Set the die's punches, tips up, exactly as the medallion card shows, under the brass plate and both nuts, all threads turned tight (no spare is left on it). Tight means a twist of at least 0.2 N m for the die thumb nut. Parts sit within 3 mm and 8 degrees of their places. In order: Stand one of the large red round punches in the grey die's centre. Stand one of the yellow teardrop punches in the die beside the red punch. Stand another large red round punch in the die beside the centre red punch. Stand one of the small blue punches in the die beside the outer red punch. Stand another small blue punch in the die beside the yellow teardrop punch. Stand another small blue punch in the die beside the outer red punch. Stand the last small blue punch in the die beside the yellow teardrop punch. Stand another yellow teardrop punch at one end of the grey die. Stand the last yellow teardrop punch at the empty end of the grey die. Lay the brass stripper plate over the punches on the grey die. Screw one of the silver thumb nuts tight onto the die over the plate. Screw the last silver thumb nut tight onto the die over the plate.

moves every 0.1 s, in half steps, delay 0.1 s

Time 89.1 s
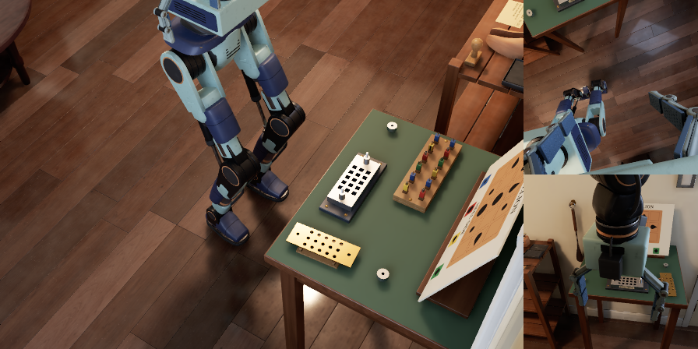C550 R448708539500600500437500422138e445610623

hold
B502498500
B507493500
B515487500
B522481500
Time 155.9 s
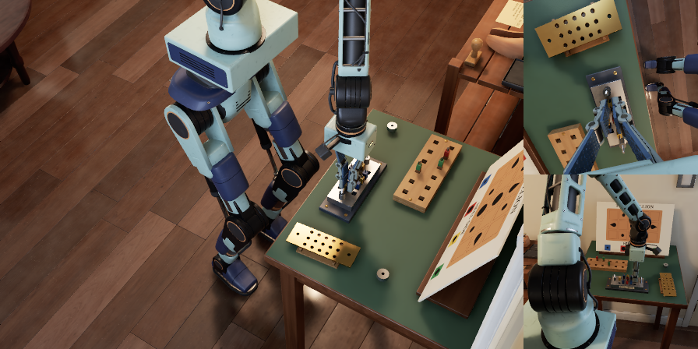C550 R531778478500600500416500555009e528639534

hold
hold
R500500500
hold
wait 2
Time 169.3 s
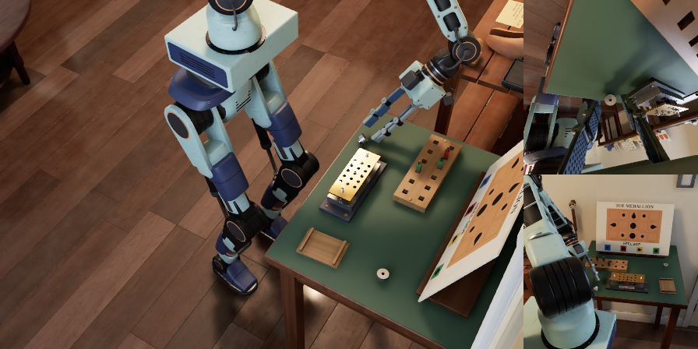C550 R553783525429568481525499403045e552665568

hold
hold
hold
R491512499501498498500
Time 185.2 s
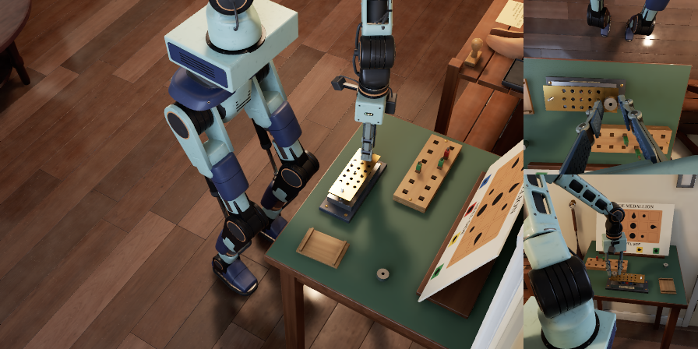C550 R545771498501600499526501597034e540644566

R497500501500488500500
R500500500500444500500
R500498500500400500500
R501498498498382499500e473470471
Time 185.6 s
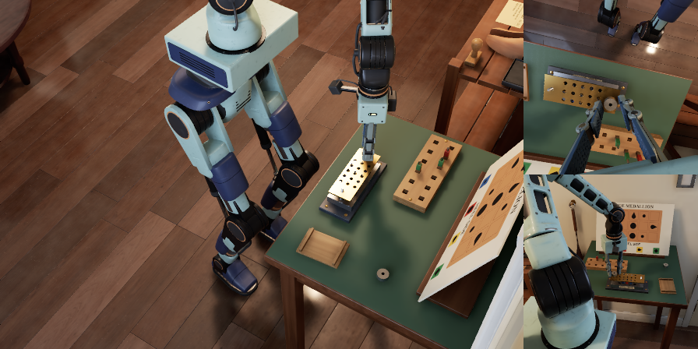C550 R545771498500600500498500600034e539643565

R500498500498380499500
R500498500498380499500
R501498498500380500500
R500500500500380500500e474478469
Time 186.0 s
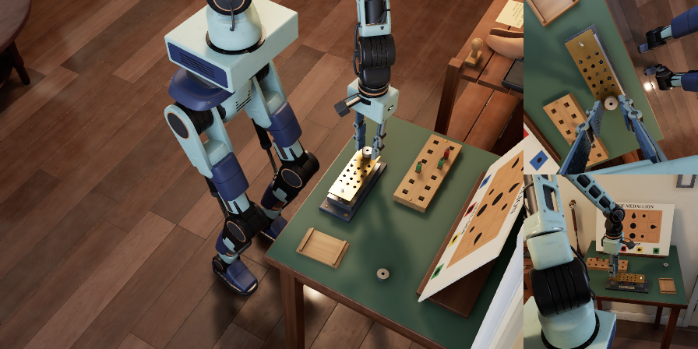C550 R545770498501600499421501561034e532636558

R500500500498382499500
R500498500498382499500
R498498499498380499500
R500500500499380502500
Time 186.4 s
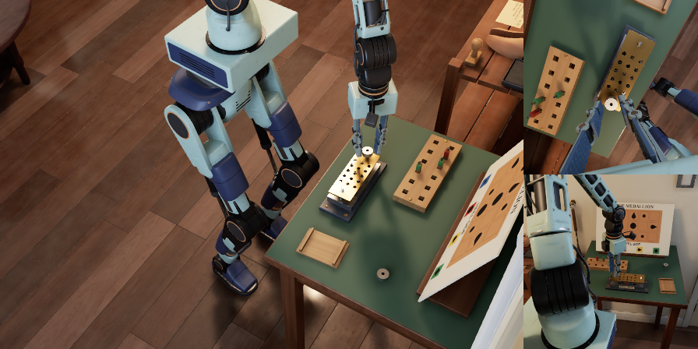C550 R545770498501600499403501476034e526631551

R500500500499382502500
R502500501500382500500e478490471
R500500500500382500500
R500500500498382499500
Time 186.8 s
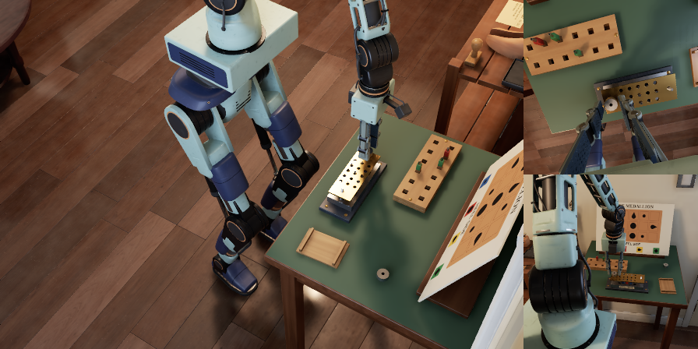C550 R545770498501600500458500409034e520628544

R500500500498382499500
R500500500499382502500
R499502502499382502500
R500500500500382500500
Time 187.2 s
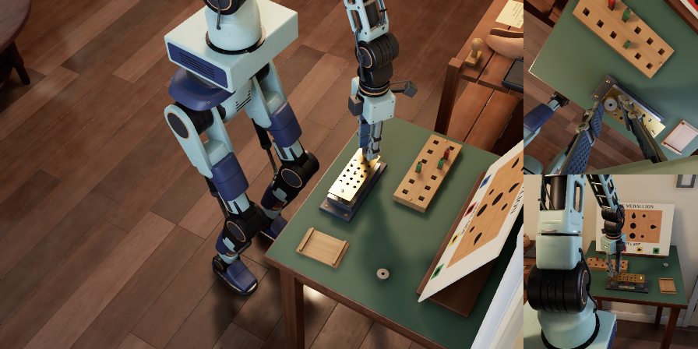C550 R545771499500600499545499411034e514626537

R500500500500382500500
R500500500499382502500e481498477
R500500500499382502500
R500500500500382500500
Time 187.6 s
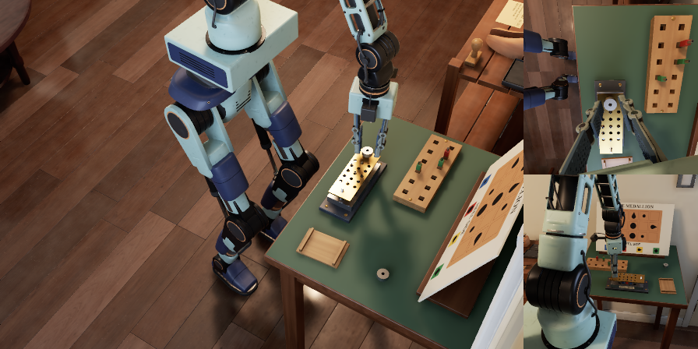C550 R545771499500600499598500479034e509626531

R500500500500392500485
R500502500500436500500
R502502501500480500500
R502500501
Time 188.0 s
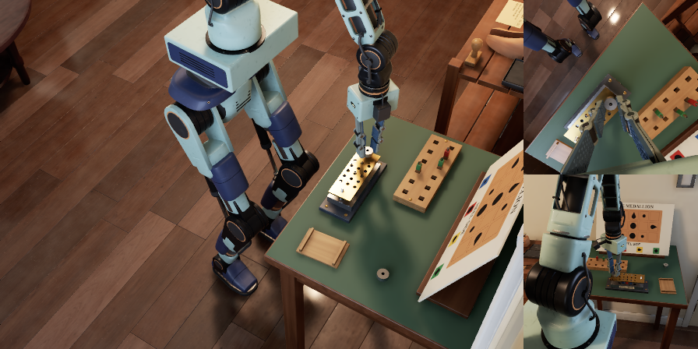C550 R545771499501600500592500540025e505626525

hold
R502500501500502500492
R502500501500512500500
R502500501501554498500
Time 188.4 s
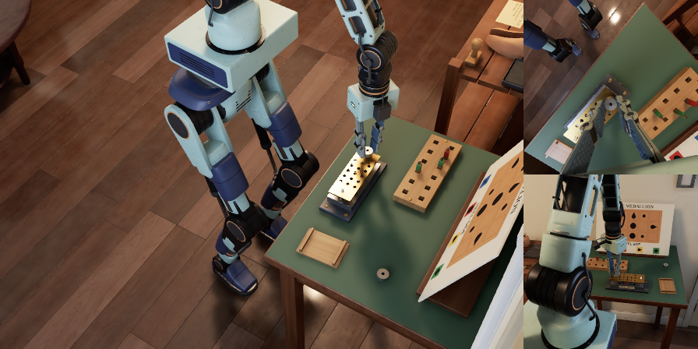C550 R545771499500600500593500537024e505626525

R502500501501598498500e523498527
R502500501501618498504
R502500501500622500500
R502500501500620500500
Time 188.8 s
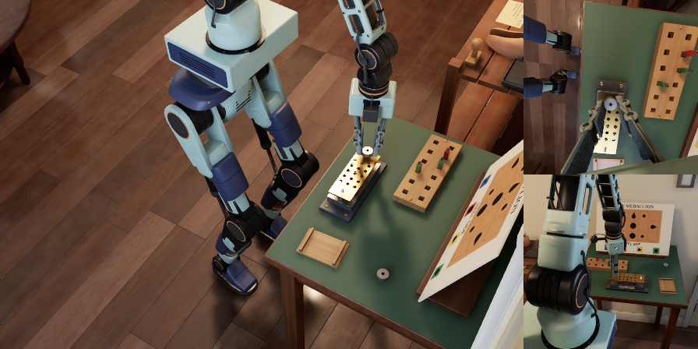C550 R545771499501600500595499470024e508626530

R503500499500620500500
R503500499501620498500
R503500499501620498500e528504535
R503498499500620500500
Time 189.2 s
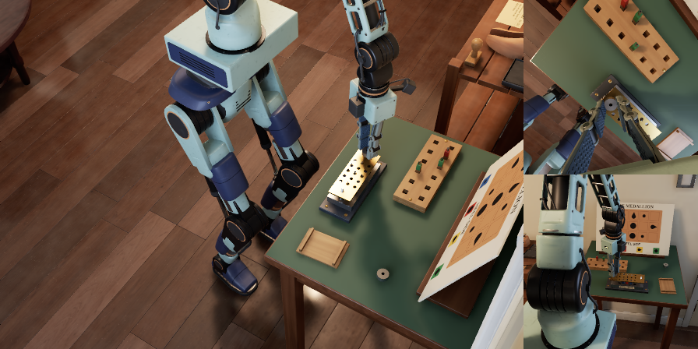C550 R545771499501600500525500403024e515627537

R503498499500618500500
R502498501501620498500
R502498501501620498500
R502498501502618501500
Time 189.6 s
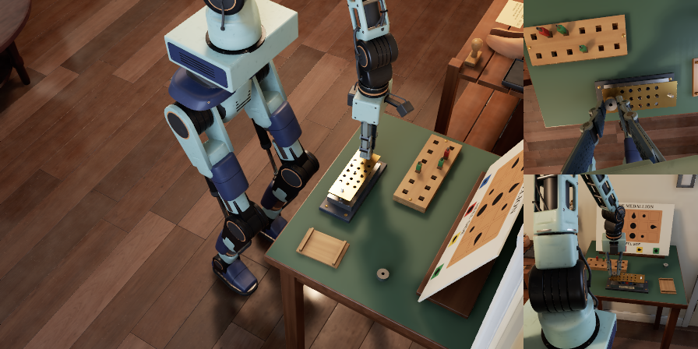C550 R545771499501600499449500414023e519628542

R503498499502620501500e532516537
R502498501501620498500
R502498501500618500500
R502498501500618500500e532522537
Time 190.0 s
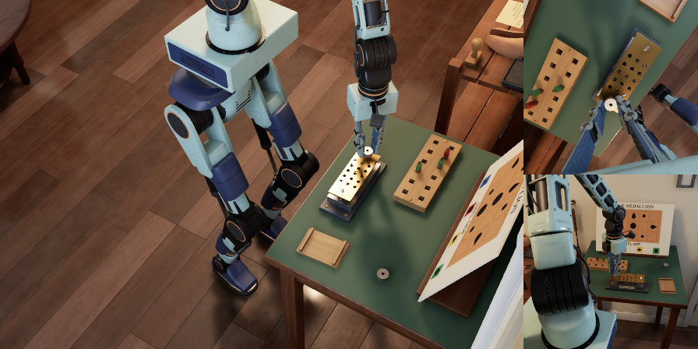C550 R545771498501600500401501486023e525631549

R502498501500620500500
R502498501502620501500
R503498499503620499500e532530537
R503498499502618501500
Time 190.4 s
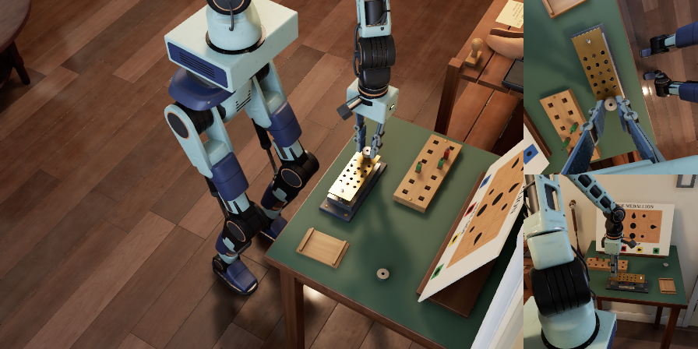C550 R544771498500600500427501568023e532635557

R503498499500620500500
R503500499500620500500
R503500499500608500500
R503498499500566500500
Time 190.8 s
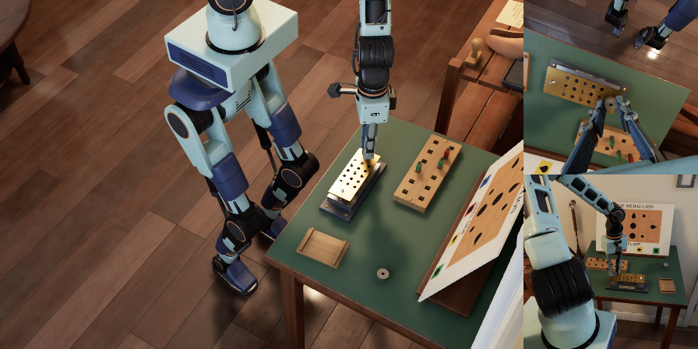C550 R544771498501600499506500600023e538642564

hold
hold
R500500500500500500500
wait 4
R500500500500500500510
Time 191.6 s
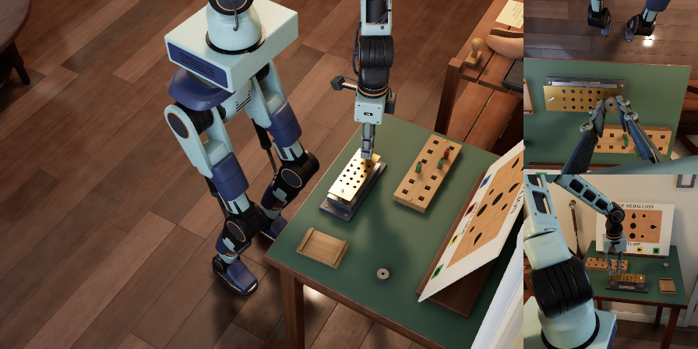C550 R544771498501600499526500597023e539644566

hold
hold
hold
R500500500500476500500
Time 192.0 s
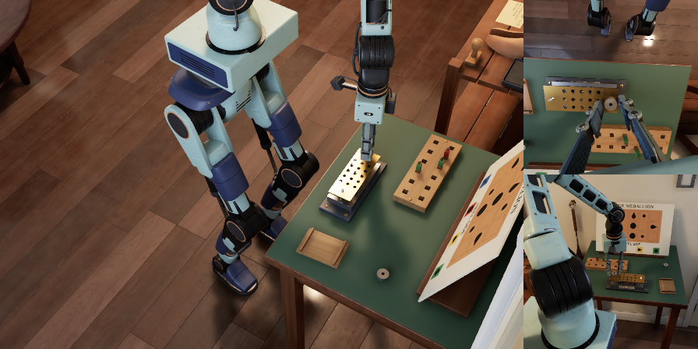C550 R544771498501600499526500597034e539644566

R503500499500430500500
R503498499498396499500
R501498498498382499500e473470471
R500498500498380499500
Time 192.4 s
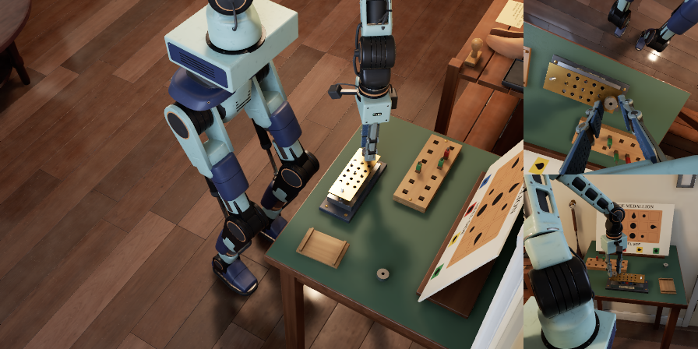C550 R545771498501600499481501598034e536640562

R500500500500382500500
R500500500500380500500
R501500498498382499500e474478469
R500498500498382499500
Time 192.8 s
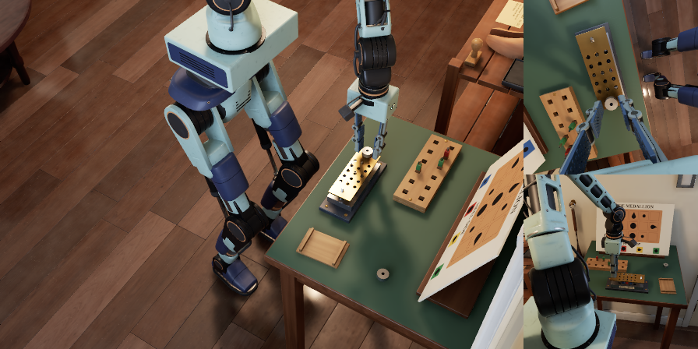C550 R545771498501600500411501546034e530634555

R500500500499380502500
R500500500499380502500
R500500500500382500500
R500500500498382499500
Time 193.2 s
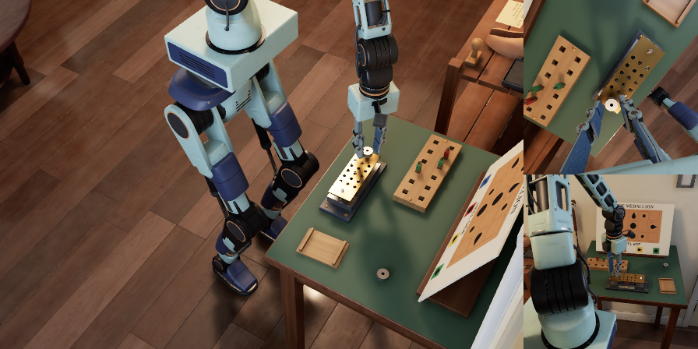C550 R545771498500600499409500459034e524630548

R500500500498382499500
R502500501500382500500e477492473
R500500500499382502500
R500500500499380502500
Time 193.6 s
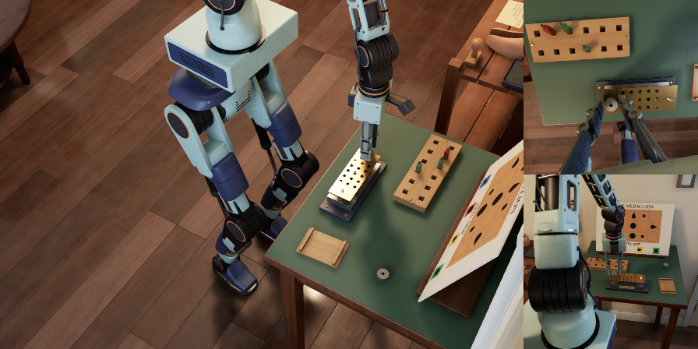C550 R545771498501600499474500403034e518627541

R499500502500380500500
R500500500500380500500
R500500500499380502500
R500500500499380502500
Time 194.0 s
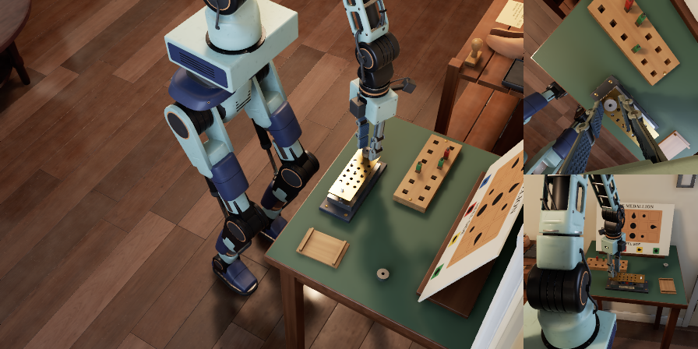C550 R545771499501600500559499420034e512626534

R500500500500382500500
R500500500500384500500e479500476
R500502500499382502500
R500502500499404502485
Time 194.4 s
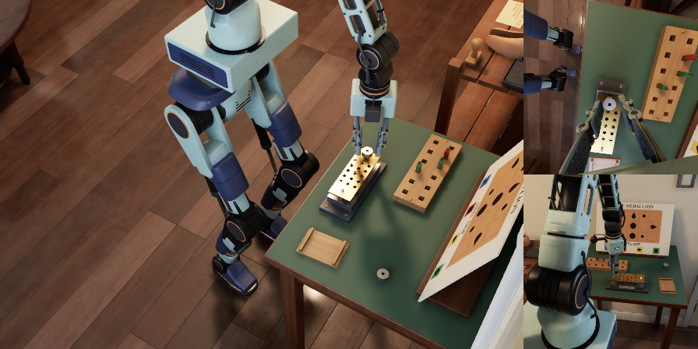C550 R546771499501600500600499496034e507626528

R500500500500450500500
hold
hold
hold
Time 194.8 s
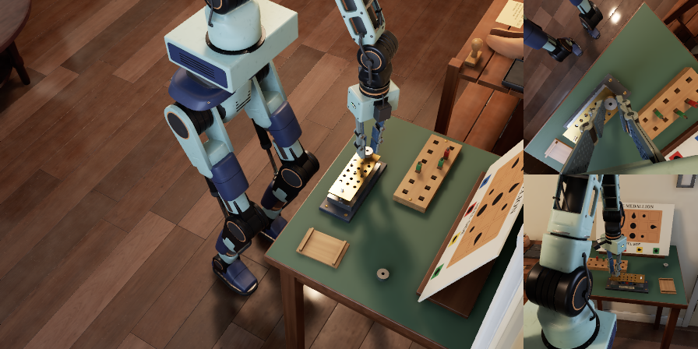C550 R545771499500600499591500540024e505626525

R503500499501502498493
R503500499501524498500
R503500499501572498500
R503500499499608497500
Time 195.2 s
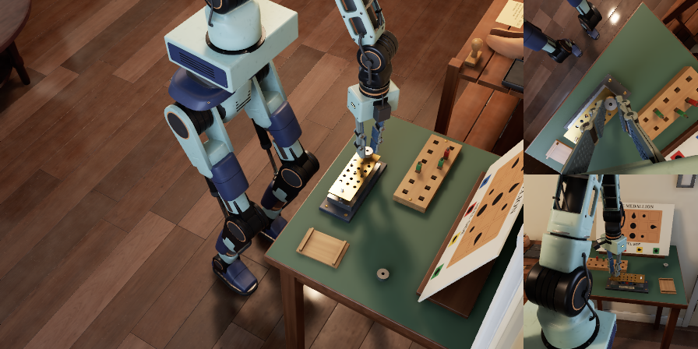C550 R545771499500600500594500535023e505626525

R504498500499620497500
R504498500499620497500e527500534
R504498500501620498500
R504498500501620498500
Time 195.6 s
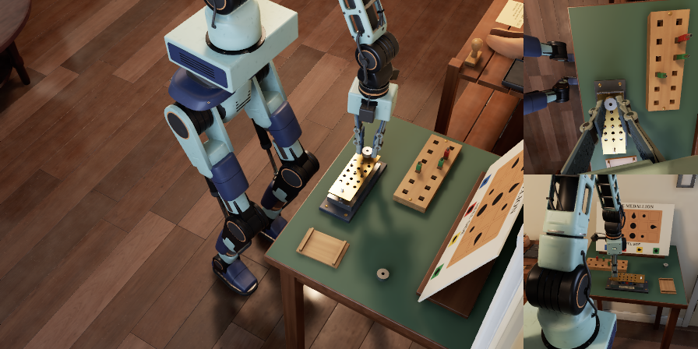C550 R545771499500600500583500444023e511626533

R504498500501620498500
R504498500501622498500e528504535
R504498500500622500500
R505498499500622500500
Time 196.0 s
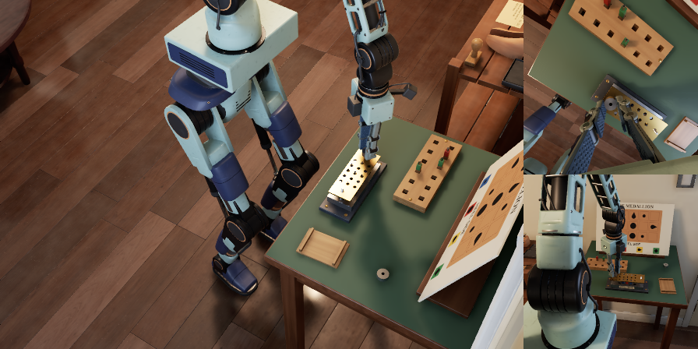C550 R545771499501600500519500402023e515627537

R505498499501622498500
R505498499499622497500
R504498498501622498500
R504498498501622498500e531514539
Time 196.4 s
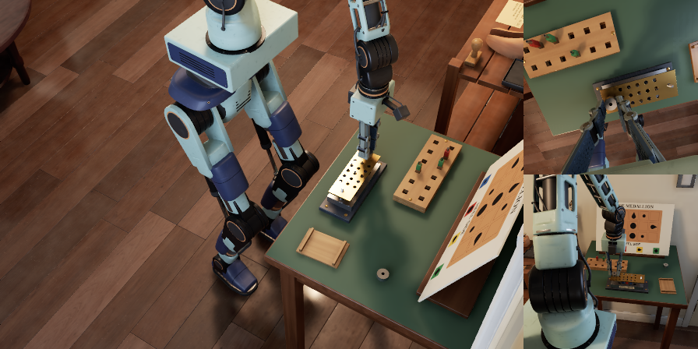C550 R545771499500600500436500423023e521629544

R504498498500622500500
R504498498500622500500
R504498498500624500500
R504498498500622500500
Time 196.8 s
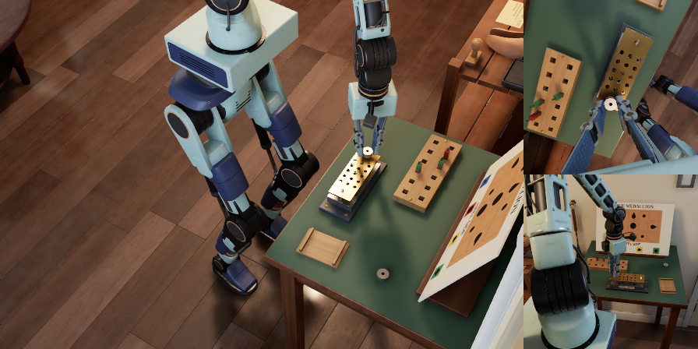C550 R545771498501600500400501502023e527632551

R504498498500622500500e533526540
R504498498500622500500
R504498498502620501500
R503498499502622501500
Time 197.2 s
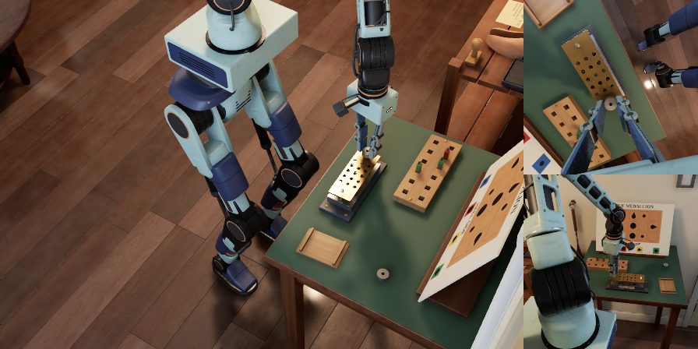C550 R545771498501600500440501580023e534637559

R503498499502622501500e529536538
R503498499500598500500
R503498499499550502500
hold
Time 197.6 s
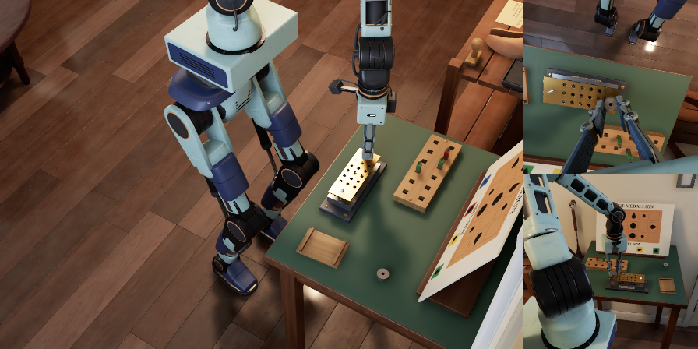C550 R545771498501600500519500598023e539644565

hold
R503498499498500499510
hold
hold
